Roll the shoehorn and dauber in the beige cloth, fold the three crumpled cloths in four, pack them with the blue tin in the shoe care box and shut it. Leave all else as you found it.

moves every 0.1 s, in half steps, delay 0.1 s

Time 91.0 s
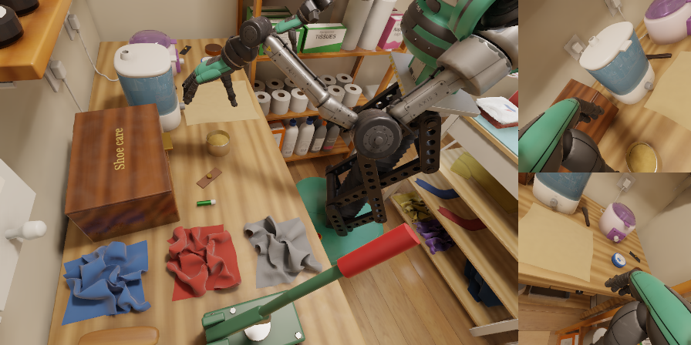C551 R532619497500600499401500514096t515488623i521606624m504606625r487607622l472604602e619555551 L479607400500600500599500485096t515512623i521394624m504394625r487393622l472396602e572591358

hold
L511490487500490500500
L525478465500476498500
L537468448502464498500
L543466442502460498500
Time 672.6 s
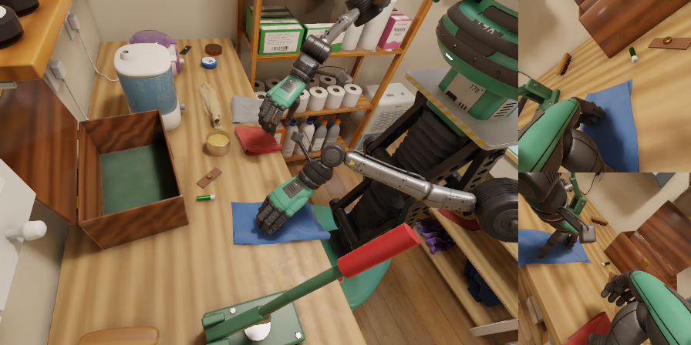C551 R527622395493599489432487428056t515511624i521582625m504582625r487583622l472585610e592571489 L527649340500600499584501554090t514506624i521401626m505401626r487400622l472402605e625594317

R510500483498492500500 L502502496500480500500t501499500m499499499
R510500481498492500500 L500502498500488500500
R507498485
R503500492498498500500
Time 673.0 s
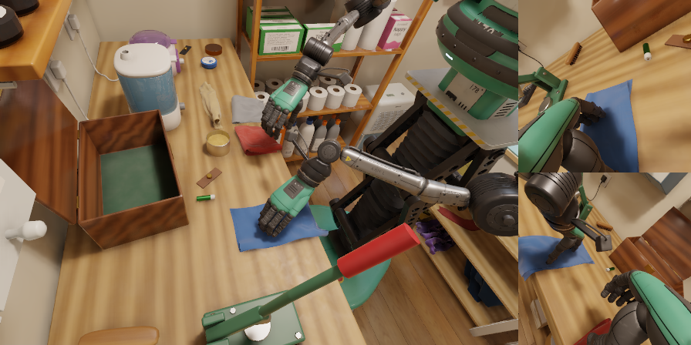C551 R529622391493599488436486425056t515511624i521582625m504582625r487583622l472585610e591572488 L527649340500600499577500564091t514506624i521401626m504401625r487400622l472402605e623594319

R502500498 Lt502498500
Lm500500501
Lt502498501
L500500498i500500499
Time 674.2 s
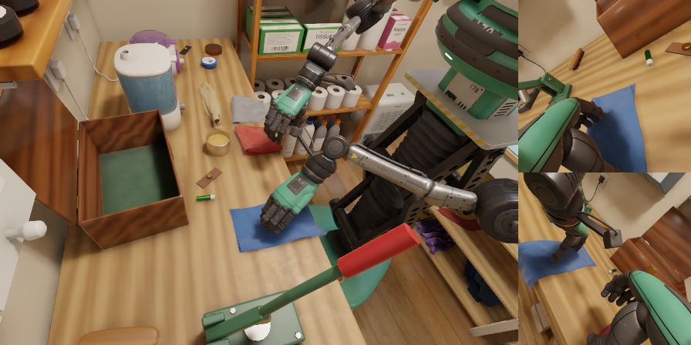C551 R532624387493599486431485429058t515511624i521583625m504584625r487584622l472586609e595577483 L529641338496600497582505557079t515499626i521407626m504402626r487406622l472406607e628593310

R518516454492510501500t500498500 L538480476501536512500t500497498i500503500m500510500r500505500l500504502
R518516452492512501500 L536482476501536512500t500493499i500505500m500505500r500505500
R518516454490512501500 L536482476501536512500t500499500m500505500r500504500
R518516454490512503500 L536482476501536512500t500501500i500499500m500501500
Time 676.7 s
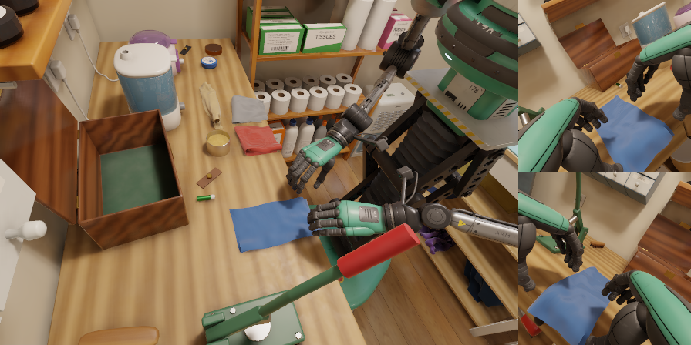C551 R548639355477589462422459453064t515508624i521586625m504586625r487586622l473589609e629594453 L556640331459589521591541501064t515492625i521414626m504414625r488413622l472411609e672578289

R524524498493500513500e539492486 L525524508499500514500
R510510499e491498513
Re457502534
Re446502539
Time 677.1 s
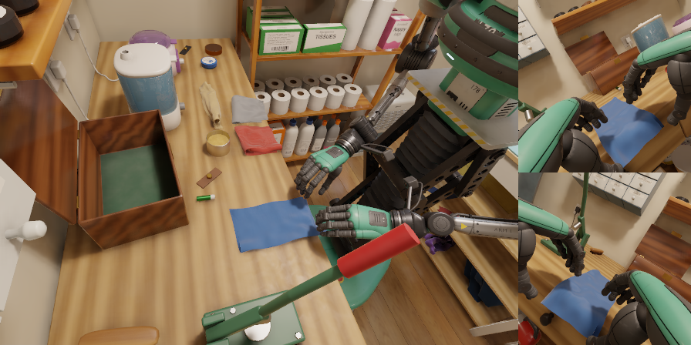C551 R552643355470586458425451455064t515508624i521586625m504586625r487586622l473589609e631593454 L560643332452585520587549501064t515492625i521414626m504414625r488413622l472411609e678581300

Re434500543
Re426498541 L500500500
Re419494540
R500504502498502502500t500498500i500502500m500502500r500503500l500502499e425492531 L500504500500500502500t500502500i500498500m500498500r500498500l500498500
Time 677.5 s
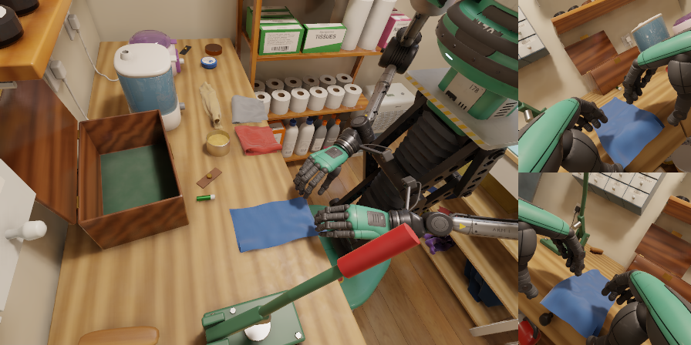C551 R552643354470586458425452455064t515508624i521586625m504586625r487586622l473589609e617593462 L560644332452585520587549501064t515492625i521414626m504414625r488413622l472411609e678581300

R500526502493502511500e459496510 L500526502499500512500
R502550500488500519500r500502500e485504487 L502552504498500524500t500503500m500498500r500498500l500499500
R499556490484498526500t500498500i500502500m500502500r500501500l499503499e485510471 L499560506499500528500i500499500m500498500r500498500l500499500e492544664
R488544483482498526500e468510461 L484546506499500528500i500499500r500499500
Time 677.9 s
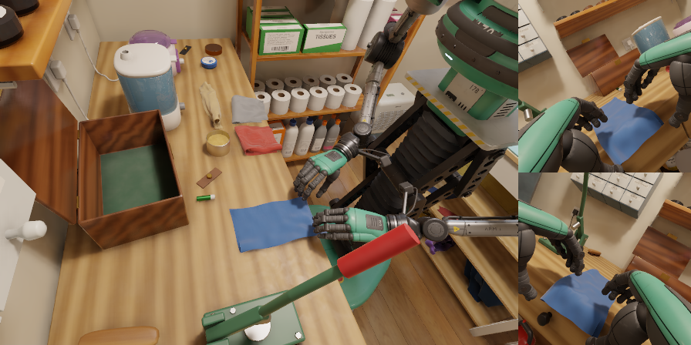C551 R551650354462580454429443458067t515506624i521588625m504588625r487589622l474588610e610593461 L559650332443580520582558501068t515495625i521412626m504412625r488411622l472409609e679588323

R474526478486498521500i500501500l499504499e462508461 L464526501500498524500
R464514479491498513500 L459516496502498516500
R464506483495500507500 L461508494501500508500
R473500489t500501500i500499500m500498500r500499500l500499500 L471500493i500501500m500502500r500502500l500502500
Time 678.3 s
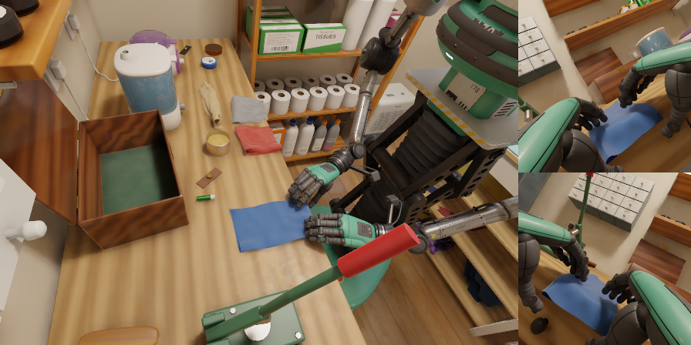C551 R546654350453571448438431463069t515505625i521589625m504589625r487589622l473591609e603594454 L553655333432571520572569501069t515495625i521411626m504411625r488410622l472409609e670593332

R487494493500500500500t500503500m500499500r500498500 L486496497t500499500m500501500r500505500l500505501
R498494500502500498500t500510500i500495500m500497500r500495500l500496501 L498494500500500498500t501488500i500506500m500503500r500505500l500504500
R504494502502500498500t500503500i500497500m500496500r500497500 L504494502t501477498i499511499m500506499r500504500
R504494504502500498500t500502500i500499500m500499500r500495500l500495500 L504492500500500498500t502471496i499515499m500509499r500503500l499499499
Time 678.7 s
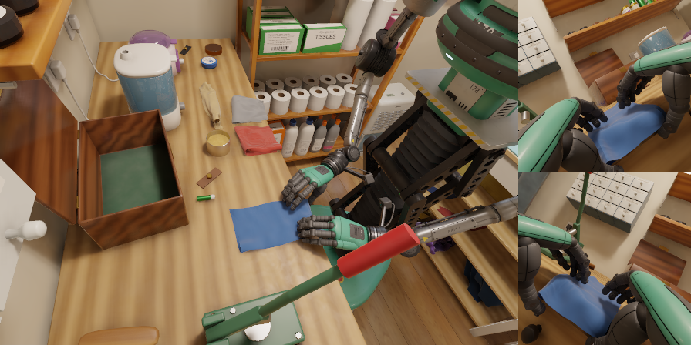C551 R543654349453571448438431463061t515510625i521586625m504587625r487586622l473588609e603594454 L550654332432571520572569501060t515489625i521415626m504413625r488415622l473417611e669593331

R502494502502500498500t500509499i500494500m500496500r500495500l500494500 L504494500500500498500t501475494i500516498m500512498r500507500l499504498
R502494504502500498500t500503500i500496500m500496500r500497500l500498500 L502492500500500498500t500485497i500512499m500511500r500511500l499508498
R502494502502500498500t500504500i500495500m500495500r500496500l499497500 L500490500500500498500t499494499i500505500m500508500r500512500l499509498
R504494502t500502500i500495500m500495500r500496500l500496500 L500490500500500498500t499499501i500500501r500510500
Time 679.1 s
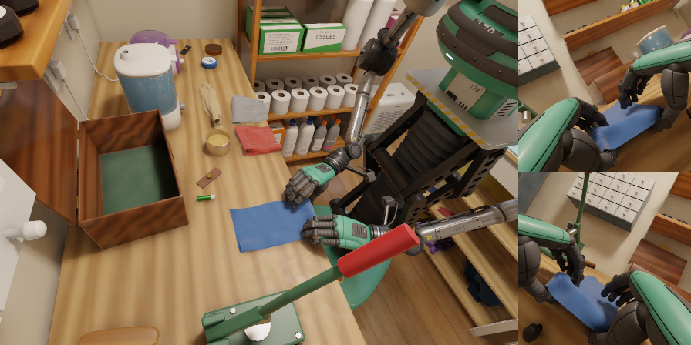C551 R544653350454572448437432462052t515515624i521582625m504582625r487581622l473583609e604594455 L552653332434572520574568501026t517470622i521432624m504426624r488424622l473424610e671592330

R504494502502500498500t500503500i500495500m500495500r500495500l500496500 L502492500500500498500t499502501i500498501r500504500l500503500
R504494502t500504500i500495500m500495500r500495500l500496500 L502494500500500498500t499505501i500497501m500500501r500499500l501500500
R504494504502500498500t500504500i500495500m500495500r500495500l500496500 L504494500t499507501i500496500m500499501r500497500l500498500
R504494502500500498500i500495500m500495500r500495500 L506494499500500498500t499504501i500499500m500500501r500499500l499500500
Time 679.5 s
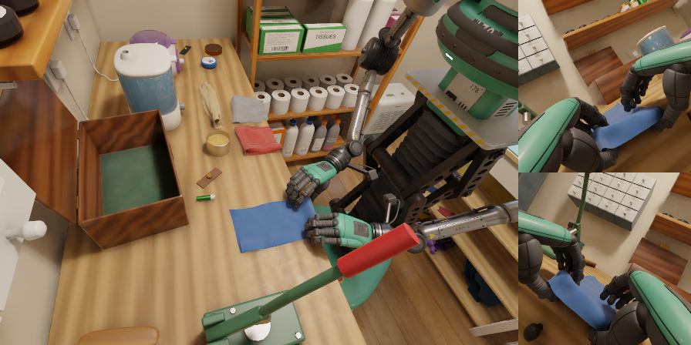C551 R545652350455573449436433461043t515518624i521576626m504576625r487576622l473578609e605594456 L552652332435573520575566501029t516473624i521430625m504428625r488429622l473427609e672592328

R504494502502500496500t500504500i500495500m500495500r500496500l500496500 L506494501500500496500t499499500i500502500r500504500l500504500
R504496502502500496500t500504500i500495500m500495500r500495500l500496500 L504494502501500494500t500493499i500505500m500501500r500506500l500506500
R504494502504500496500t500504500i500495500m500495500r500496500l500496500 L502494500501500494500t500489498i500506499m500502499
R502494502504500496500t500504500i500495500m500495500r500495500l500496500 L504494500499500494500t501488498i500506499m500503499r500503500
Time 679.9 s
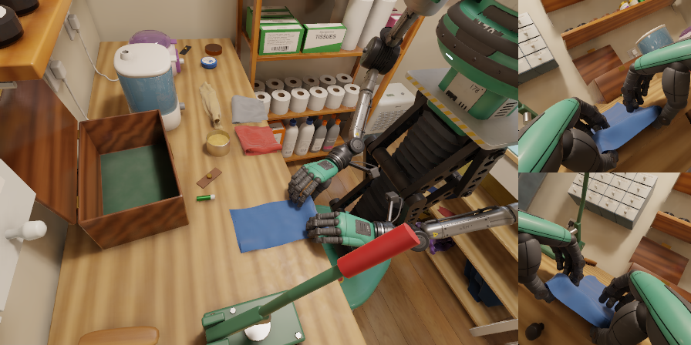C551 R546651351457575450434436461032t515523624i521569626m504570625r487570622l473573609e607594457 L553651332437575520577564501026t515472624i521432625m504429625r488433622l472431609e674591325

R502494502503500494500t500504500i500495500m500495500r500496500l500495500 L504496502499500494500t501491498i500505499m500503499r500502500l500502500
R504496504501500494500t500504500i500495500m500495500r500495500l500495500 L504496500i500504500m500503500r500502500l500502500
R504496504503500494500t500504500i500496500m500495500r500496500l500495500 L504496500502500496500t500496499i500503500m500503500r500503500l500503500
R502494502t500505500i500496500m500495500r500495500l500495500 L504494500501500494500i500503499m500503500
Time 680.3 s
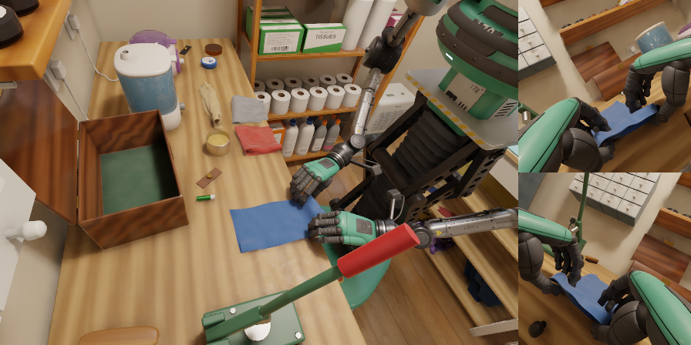C551 R547650351460577451432439459022t515527624i521563626m504564625r487564622l473567609e609594458 L554650332440577520579562501011t516462622i521438624m504432624r488436622l472434609e676590322

R502494502504500496500t500505500i500496500m500496500r500496500l500495500 L504494500499500494500t500497500m500503500r500503500l500503500
R504496502504500496500t500505500i500495500m500495500r500495500l500495500 L504494500499500494500i500502500
R504496502503500494500t500505500i500494500m500495500r500494500l500494500 L504494502499500494500t500498500i500502500m500502500r500502500l500502500
R504496502t500505500i500494500m500494500r500494500l500494500 L504494500499500494500t500498499m500502500r500502500l500502500
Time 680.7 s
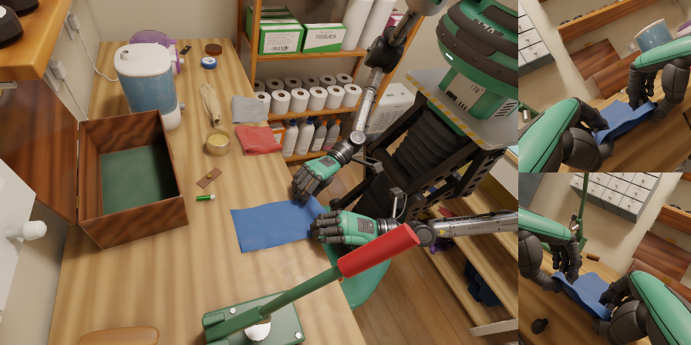C551 R547649352462580453430442458010t515533625i521558626m504558626r487558622l473561609e611594459 L555649332443580520581558501005t516459621i521441624m504436624r488439622l472437609e677588317

R502496502502500496500t500505500i500494500m500494500r500494500l500494500 L504496500t500497500i500503500m500502500r500502500l500502500
Rt500505500i500493499m500494500r500494500l500494500 Lm500502500r500502500l500502500
Rt499505500i500493499m500494500r500494500l500494500 Lt500498500r500502500
Rt500507499i500494498m500494499r500495499l500495500 Lt500497499i500504499m500503500r500503500l500502500
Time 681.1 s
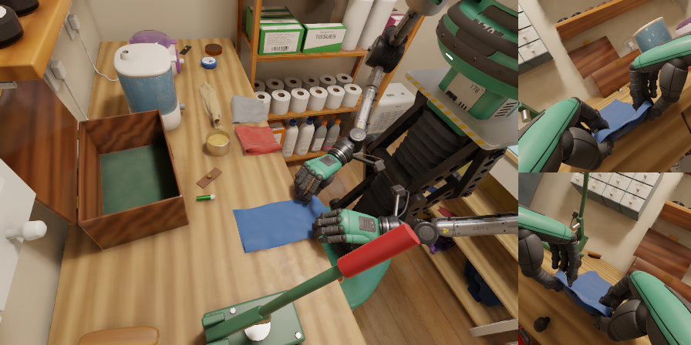C551 R548648352464581454429444457001t515536625i521552626m504552626r487551622l473553610e611594459 L556649332445581520583556501002t516457622i521442624m504438624r488441622l472439609e677588315

Rt500508499i500496499m500497499 Lt500496499l500503500
Rt501519494i499490497m501494497
Rt503529488i498485494m501491495 Lt500495498i500504499m500502499r500501500
Rt503534484i497481491m501489494 Li500505499r500501500l500501500
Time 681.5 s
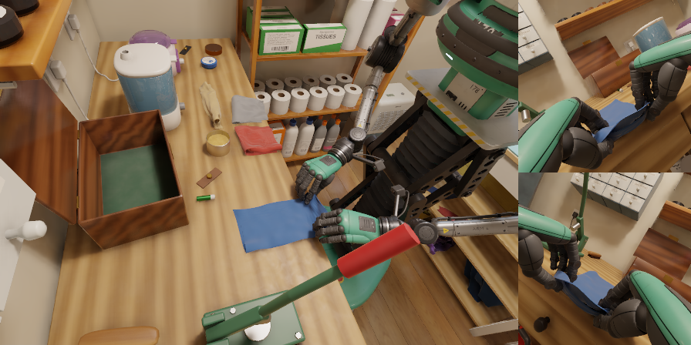C551 R548648352464581454429444457000t515538625i522551626m503550626r487547621l473549610e611594459 L556649332445581520583556501001t516457622i521443625m504440624r488444622l472442609e677588315

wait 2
Lm500502500r500501500
Rm502490495
L498500500t500494498
L496500500l500501500
hold
Lm500502499
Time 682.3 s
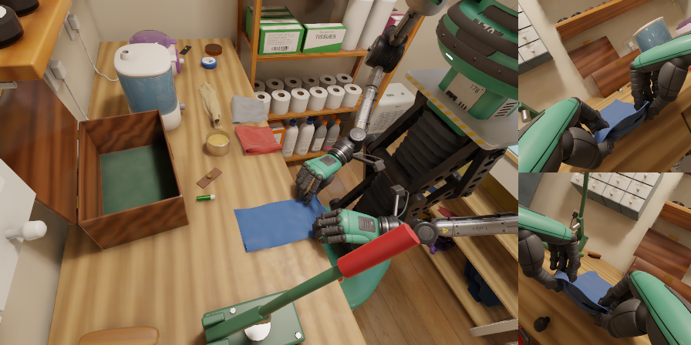C551 R548648352464581454429444457000t515539625i522551626m504550626r487547621l473549610e611594459 L555649332445581520583556501001t516458622i521443625m504441625r488445622l472443609e677588315

Li500505498
hold
R500498500 L500498500
R498492502 L500490498502500498500
R498482504502502498500 L500480498502500496500
R495466507503502492500 L498466498501500492500
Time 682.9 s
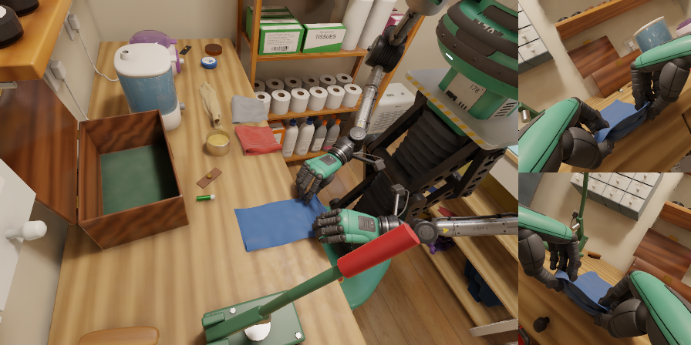C551 R548647352464581454428445457000t515539625i522552626m504549626r487547621l473549610e611593460 L555647332446581520583555501000t517458622i521443625m504441624r488445622l472444609e677587311

R491456507503502488500 L494454499503500490500
R487446509505500485500 L490446501505500485500t500493497i499506498
R485444511506500483500 L488442503506500481500t500490496i499508497m500503499
R485442511506500481500 L488440503506500479500t500487495i499509497e441446385
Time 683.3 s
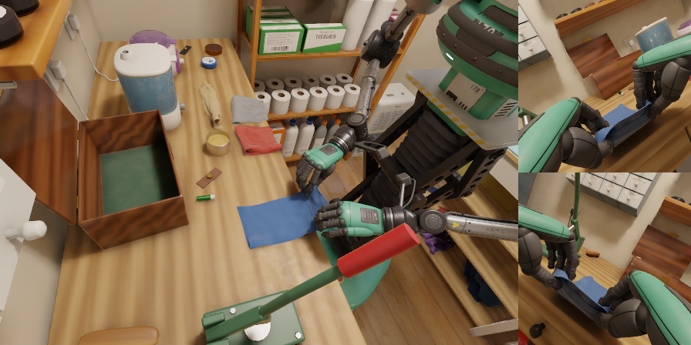C551 R546637354472586457423453456000t516539625i522552626m504549626r487547621l473549610e605591465 L554638333454586523588547503000t517457622i521443625m504442624r488445622l472444609e671580292

R485442511506500479500 L488440503504500480500t500485494i499511496m500503499e439446403
R486438517506500477500 L487436509506500477500t501483492i499513495m501504499r500501500e436448420
R484432524508500475500 L487430515506500475500t501480490i499515494m501505498l500501500e436452436
R482428526509500473500 L488428517507500473500e437460450
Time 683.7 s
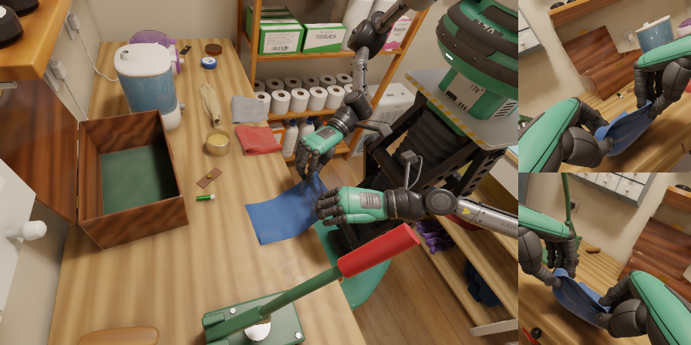C551 R544625356486590460417467455000t516540625i522552626m504549626r487547621l473549610e593586470 L552625335467591527594533505000t517455622i522442625m504444624r488446622l472444609e659571276

R483426528509500473500 L488428517507500473500r500501500
R485428530509500473500 L490428521507500473500i498516494
R489428531507500473500e448460519 L492426523507500473500
R491430533507500473500 L497428526507500471500l500501500
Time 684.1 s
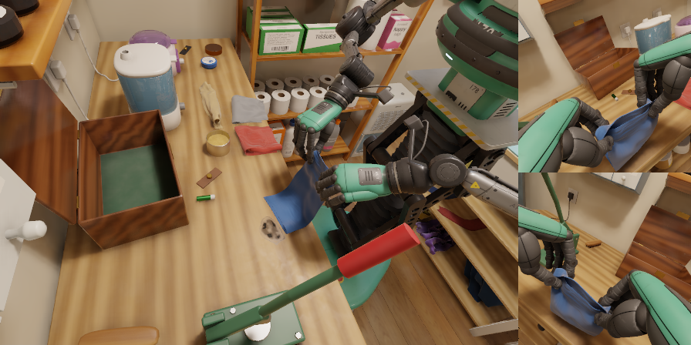C551 R543611361503594465413485453000t516540625i523553626m504549626r487547621l473549610e582579473 L551611340483593532599515506000t518454621i522441626m505445623r488447622l472445609e648567271

R493430535509500473500 L497428528507502471500
R502434538509500473500 L505434532505502473500m500503499
R512440539508500475500 L515442533506502475500
R522474536506502481500 L525474530504500482500r500501500
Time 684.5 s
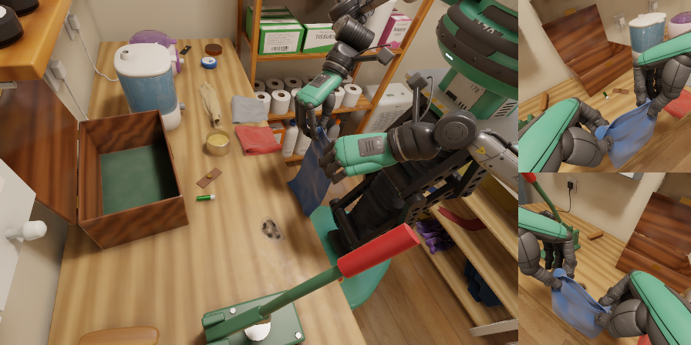C551 R545598368520593470412503452000t516540625i523553626m504549626r487547621l473549610e576573476 L552599347501593536600497506000t518454621i522441626m504445623r488447622l472446609e637567271

R527510530505502489500 L528508521503500490500i498517493
R520524518 L523524512
R509514509502500498500 L512514503500500498500
hold
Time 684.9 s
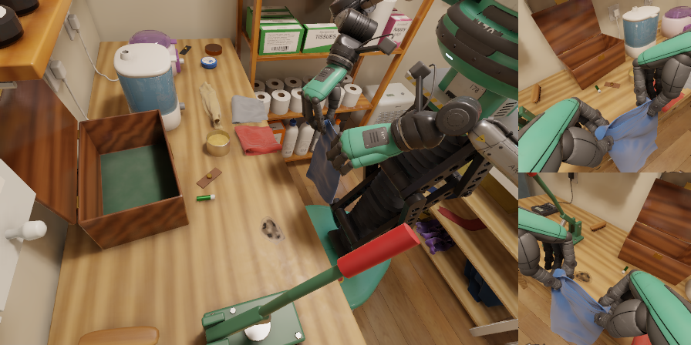C551 R549600372524593471412508453000t516540625i523553626m504549626r487547621l473549610e578572479 L557601350506593537599492506000t518454621i523441626m504446623r488448622l472446609e638569273

hold
hold
hold
hold
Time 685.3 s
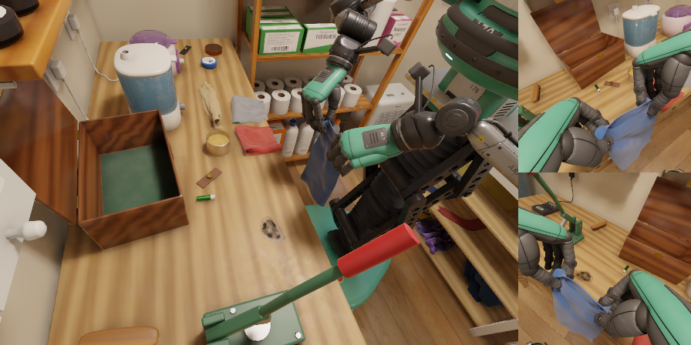C551 R549600372525592472412509452000t516540625i523553626m504549626r487547621l473549610e578572479 L557601350506593537599491506000t518454621i523441626m504446623r488448622l472446609e638569273

hold
hold
hold
hold
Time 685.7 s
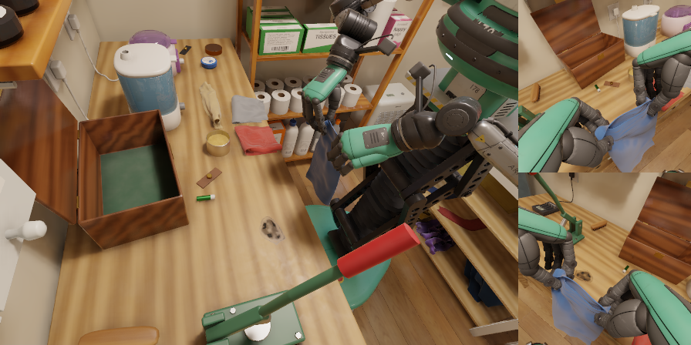C551 R549600372525593472412509452000t516540625i523553626m504549626r487547621l473549610e578572479 L557601350506593537599491506000t518454621i523441626m504446623r488448622l472446609e638569273

hold
hold
hold
hold
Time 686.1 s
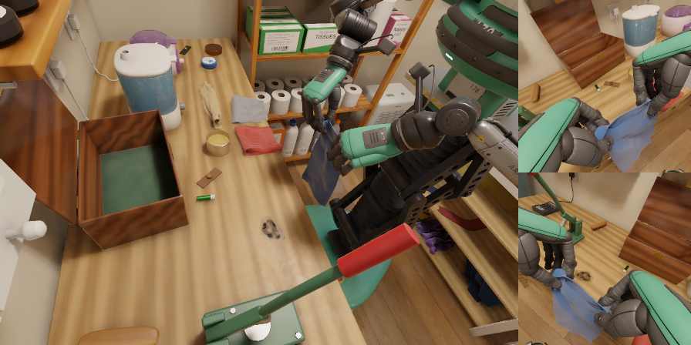C551 R549600372525593472412509452000t516540625i523553626m504549626r487547621l473549610e578572479 L557601350506593537599491506000t518454621i523441626m504446623r488448622l472446609e638569273

hold
hold
hold
hold
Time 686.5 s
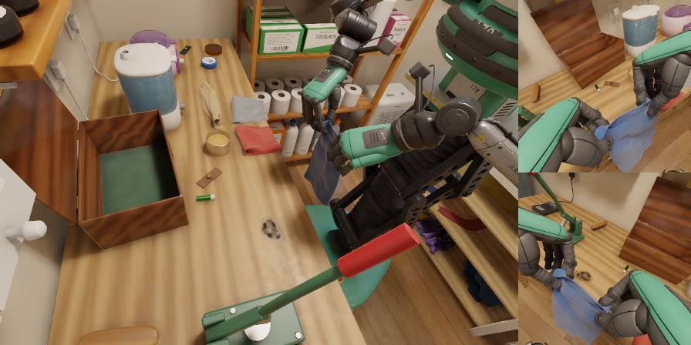C551 R549600372525593472412509452000t516540625i523553626m504549626r487547621l473549610e578572479 L557601350506593537599491506000t518454621i523441626m504446623r488448622l472446609e638569273

R492532501500500504500 L494532497500500502500
R484564500499500506500 L485562495498500504500
R461578492497502508500 L463576488497500508500
R436568484497502512500 L436564480497500512500
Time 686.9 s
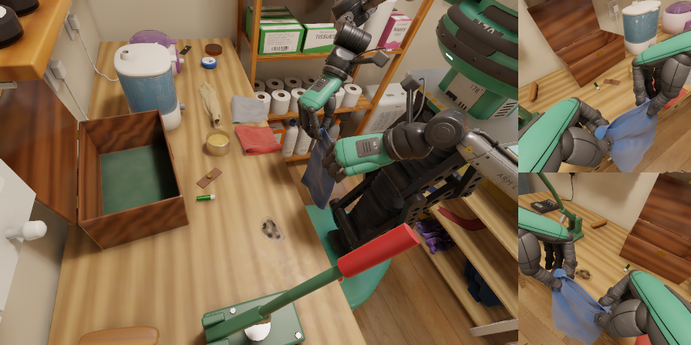C551 R546610371522593471412506452000t516540625i523553626m504549626r487547621l473549610e580574479 L554610350504593536600494506000t518454621i523442626m504446623r488448622l472446609e639571274

R414556478497502514500 L415554474495500515500e474516519
R405548475496500516500 L405546471496500516500e464516520
R401540475496500516500 L403540471496498516500e460516522
R401538475496502516500 L403538471496498516500
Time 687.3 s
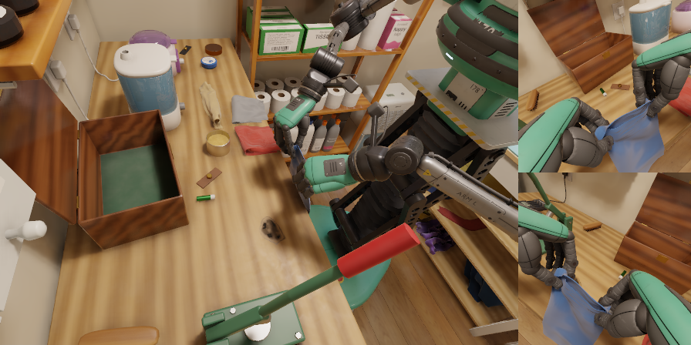C551 R529620366514594468412497452000t516540625i523553626m504549626r487547621l473549610e577577471 L536620345495594534600503505000t518454621i523442626m504446623r488448622l472446609e632575278

R401534475495502515500 L403532471495500515500
R403534477497502512500 L403532471497500512500
R403532477e461496447 L405530471
R405530477 L407528471
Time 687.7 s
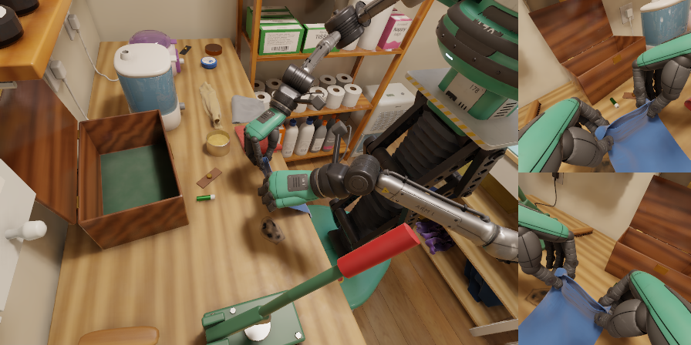C551 R510626360507594466413489453000t516540625i523553626m504549626r487547621l473549610e571578461 L517627340489594532599510505000t518454621i523442626m504446623r488448622l472446609e622577284

R410524479 L411522472
R426518483500500502500 L425518477
R465504493 L469502489
R511490505502500500500 L512488501500498500500
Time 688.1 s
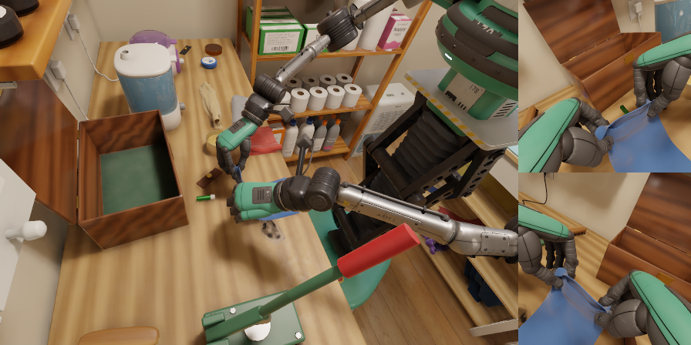C551 R496630356507594466413489452000t516540625i523553626m504549626r487547621l473549610e565576452 L504631336488594532599510505000t518454621i523442626m504446623r488448622l472446609e612576289

R546484518502502496500 L547482510500500498500
R560486522502502496500 L562486516502500496500
R564498522501502494500 L566496518501500494500
R562508522503500494500 L564506516501500492500e538500480
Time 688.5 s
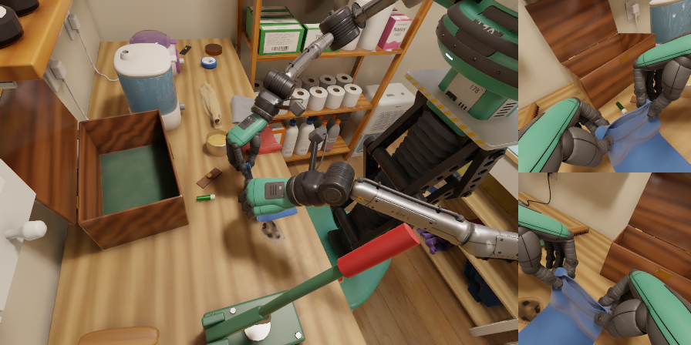C551 R507628359509594467412492453000t516540625i523553626m504549626r487547621l473549610e569578459 L515628339491594533600508506000t518454621i523442626m504446623r488448622l472446609e619577285

R558516521502500498500 L560516514500500498500
R552520517500500504500 L553520513498500504500
R533514513 L537514509
R515506507
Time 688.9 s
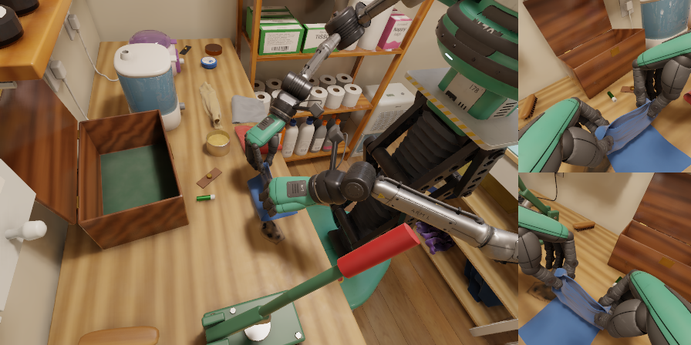C551 R517631362509594467412492453000t516540625i523553626m504549626r487547621l473549610e575580464 L525631342490594533600508506000t518454621i523442626m504446623r488448622l472446609e627578283

hold
hold
hold
hold
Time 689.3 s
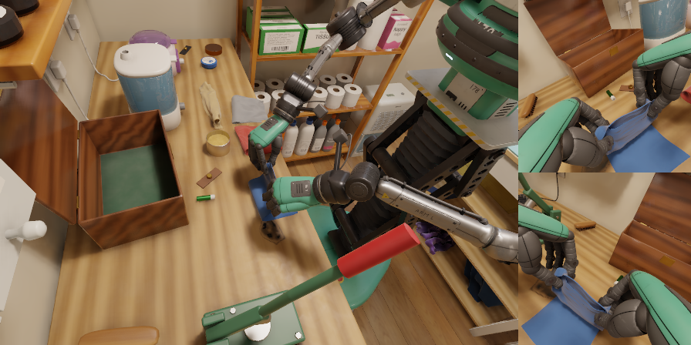C551 R517631362509594467412492453000t516540625i523553626m504549626r487547621l473549610e575580464 L525631342490594533600508506000t518454621i523442626m504446623r488448622l472446609e627578283

R513514507495504515500 L510512499497504514500
R525526510493508527500 L520526502493508527500
R537538511491510535500 L528538503491510535500
R535538509491512535500 L526538502491510535500
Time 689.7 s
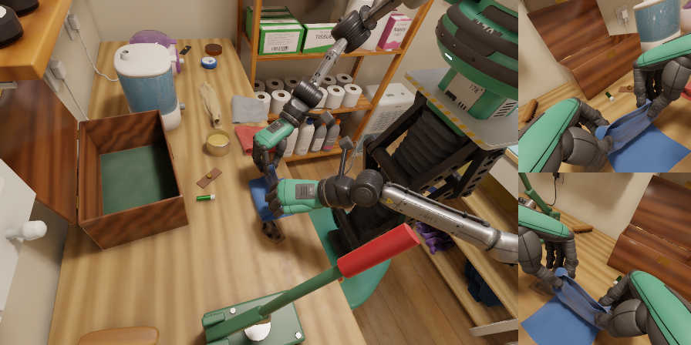C551 R521635363495593463413478457000t516540625i523553626m504549626r487547621l473549610e585584466 L527635342478593530597522501000t518454621i523442626m504446623r488448622l472446609e634580284

R533540507493510535500 L524540502493508533500
R527540505495508531500e598538477 L520538500493508531500
R520534504495506527500e586528472 L516534502495506527500
R516528504496504518500 L512528501496504520500
